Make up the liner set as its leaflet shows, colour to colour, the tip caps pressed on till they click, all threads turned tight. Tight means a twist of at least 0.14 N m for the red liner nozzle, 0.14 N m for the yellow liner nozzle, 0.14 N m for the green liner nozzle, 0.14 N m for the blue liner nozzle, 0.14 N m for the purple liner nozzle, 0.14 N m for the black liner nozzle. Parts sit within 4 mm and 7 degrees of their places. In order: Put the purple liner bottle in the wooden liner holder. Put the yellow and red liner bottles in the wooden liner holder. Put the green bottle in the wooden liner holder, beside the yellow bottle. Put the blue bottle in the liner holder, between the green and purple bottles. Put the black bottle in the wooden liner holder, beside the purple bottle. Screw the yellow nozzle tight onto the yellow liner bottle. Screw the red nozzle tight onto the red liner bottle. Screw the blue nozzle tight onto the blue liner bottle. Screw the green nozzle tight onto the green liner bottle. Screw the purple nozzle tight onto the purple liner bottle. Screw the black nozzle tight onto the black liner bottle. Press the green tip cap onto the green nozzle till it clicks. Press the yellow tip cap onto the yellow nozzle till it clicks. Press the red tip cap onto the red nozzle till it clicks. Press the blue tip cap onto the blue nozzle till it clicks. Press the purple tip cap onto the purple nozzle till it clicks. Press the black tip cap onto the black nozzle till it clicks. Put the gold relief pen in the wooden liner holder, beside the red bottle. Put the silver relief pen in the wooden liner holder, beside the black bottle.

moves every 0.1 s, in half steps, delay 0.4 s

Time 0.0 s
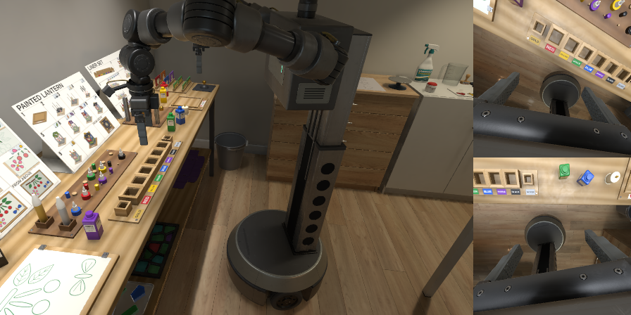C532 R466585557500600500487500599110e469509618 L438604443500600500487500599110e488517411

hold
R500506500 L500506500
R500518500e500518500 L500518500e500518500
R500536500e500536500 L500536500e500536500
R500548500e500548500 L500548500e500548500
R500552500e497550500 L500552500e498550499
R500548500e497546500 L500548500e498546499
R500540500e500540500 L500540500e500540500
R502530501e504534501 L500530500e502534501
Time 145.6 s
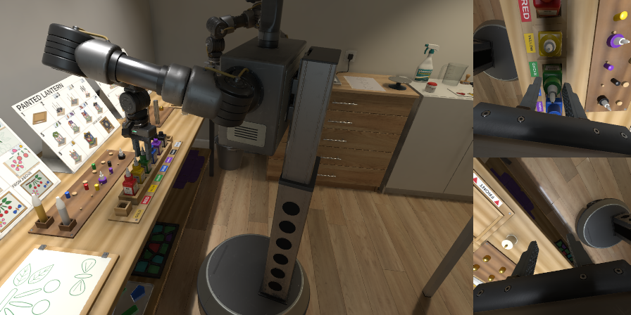C532 R481625611500600500586500448050e536538629 L424643471500600500402500519037e407542422

L500500500500390500500
L500500500500390500500
L500500500500388500500e498506499
L500500500500386500500
L500500500500388500500
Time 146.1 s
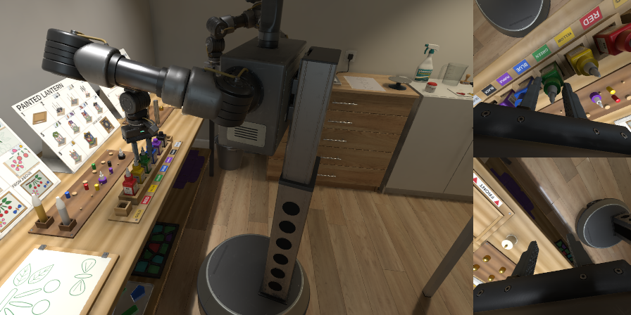C532 R481625611500600500586500448050e536538629 L424643471500600500434500425037e407544421

L501500498500390500500e500508500
L501500498500390500500
L500500500500388500500
L500500500500388500500e498506499
L500500500500388500500
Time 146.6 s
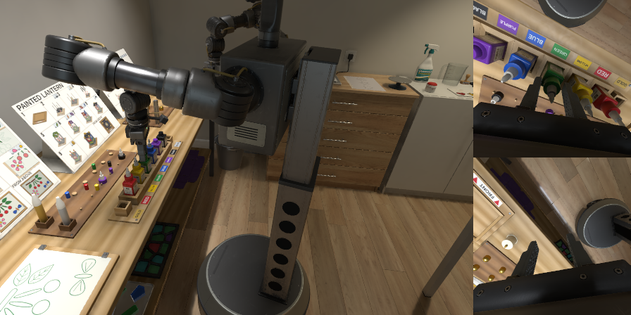C532 R481625611500600500586500448050e536538629 L424643471500600500531500405037e406546420

L500500500500388500500
L500500500500388500500e498506496
L500500500500388500500
L501500498500388500500
L501500498500392500500e498506496
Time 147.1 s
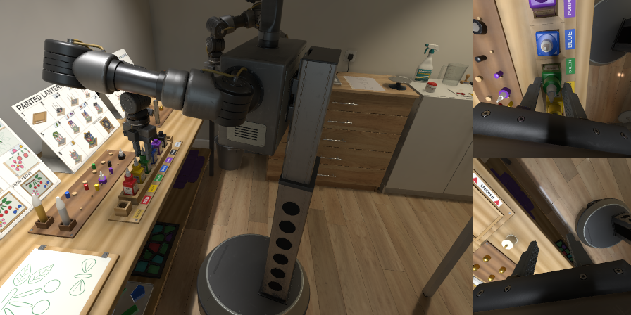C532 R481625611500600500586500448050e536538629 L424643471500600500597500477037e406548420

L500500500500426500500
L500500500500470500500
hold
L500500500500500500478
hold
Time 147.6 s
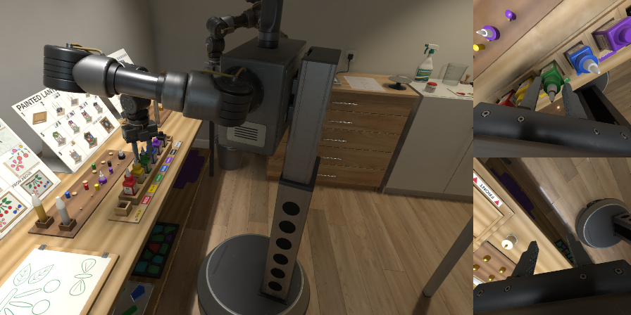C532 R481625611500600500586500448050e536538629 L424643471500600500572501569037e406550419

hold
hold
L500500500500504500500
L500500500500538500500
L500500500500580500500e502492504
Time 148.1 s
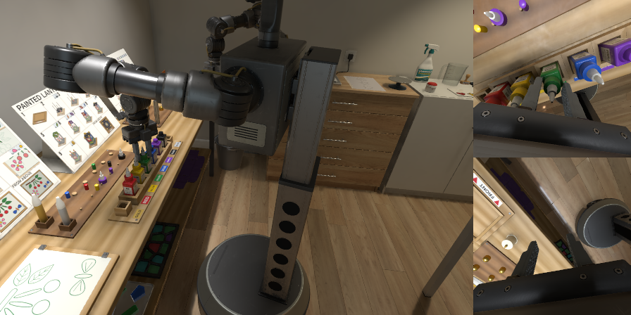C532 R481625611500600500586500448050e536538629 L424643471500600500567501574028e406550419

L500500500500604500500
L500500500500610500500
L501500498500610500500e502490501
L501500498500612500500
L502500501500614500500
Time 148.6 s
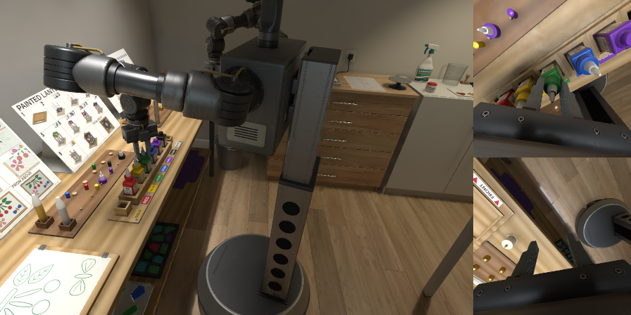C532 R481625611500600500586500448050e536538629 L424643471499600500591501542027e406549420

L502500501498614499500
L503500500498612499500e503490507
L501500498498612499500
L501500498500610500500
L501500498500612500500e502490501
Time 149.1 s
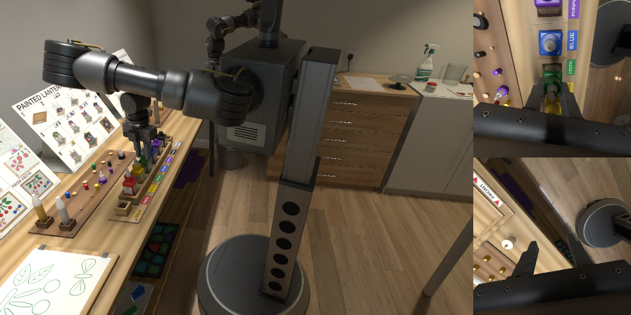C532 R481625611500600500586500448050e536538629 L424644471499600500583501444027e406547420

L501500498498612499500
L501500498498612499500
L501500498498612499500
L501500498500614500500e504488505
L501500498500612500500
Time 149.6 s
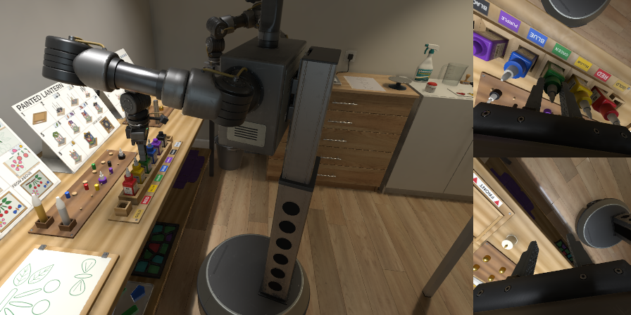C532 R481625611500600500586500448050e536538629 L424644471499600500494500400027e407545421

L501500498500612500500
L500500500498612499500
L500500500498612499500e503488507
L500500500500612500500
L501500498500612500500
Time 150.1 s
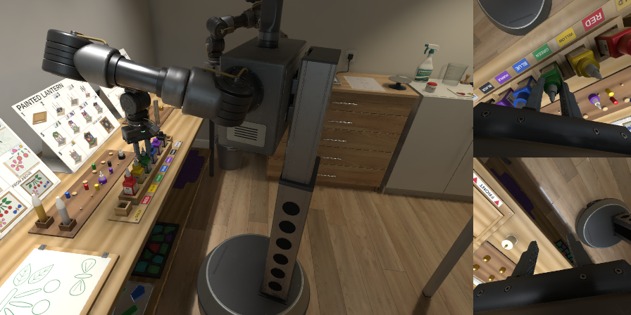C532 R481625611500600500586500448050e536538629 L424644471500600500411500454027e407543422

L501500498500612500500
L501500498500612500500e504488505
L500500500498612499500
L500500500498612499500
L500500500500612500500
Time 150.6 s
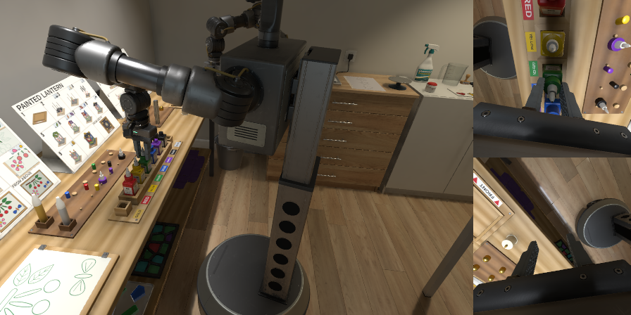C532 R481625611500600500586500448050e536538629 L424644471500600500415500553027e408541423

L501500498500608500510e504488505
L501500498500574500500
L501498498498532499500
L500498500
L499500502500496500500
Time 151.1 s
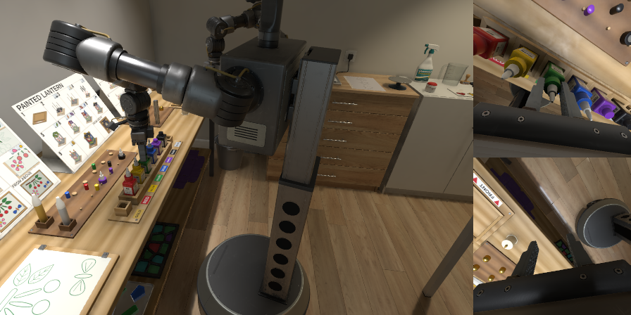C532 R481625612500600500586500448050e536538629 L424644471500600500492500600027e408539424

L500500500500464500500
L500500500500426500500
L500500500500402500500
L500500500500398500500e498506496
L500500500502398501500
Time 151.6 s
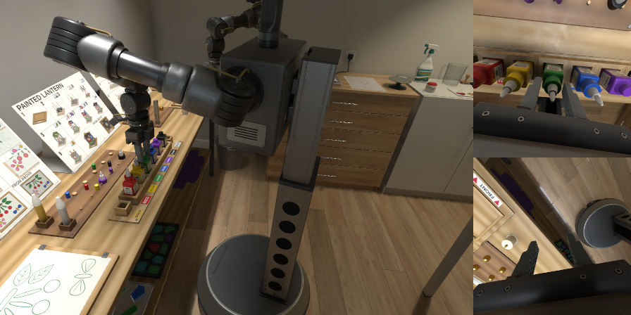C532 R481625611500600500586500448050e536538629 L424644471500600500524500597037e409538425

L501500498502398501500
L501500498500398500500
L500500500500396500500e498504499
L500500500500396500500
L500500500500400500500
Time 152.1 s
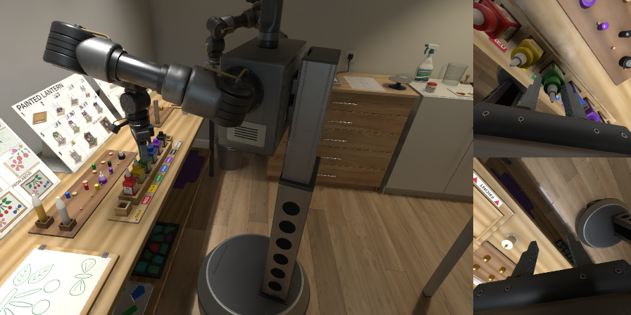C532 R481625611500600500586500448050e536538629 L424644471500600500437500578037e408541423

L500500500500432500500
L500500500500470500500
hold
L500500500500502500478
hold
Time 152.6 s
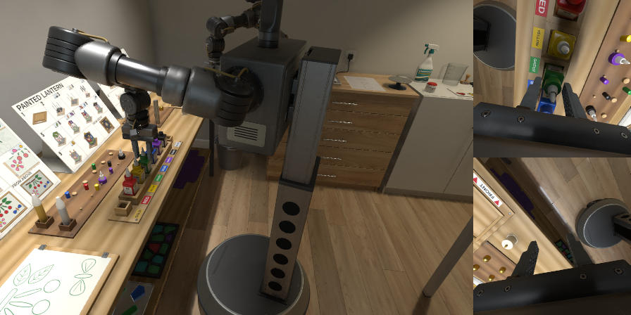C532 R481625612500600500586500448050e536538629 L424644471500600500400500498037e407543422

hold
hold
L500500500500502500500
L500500500500530500500
L501500498500566500500e502490501
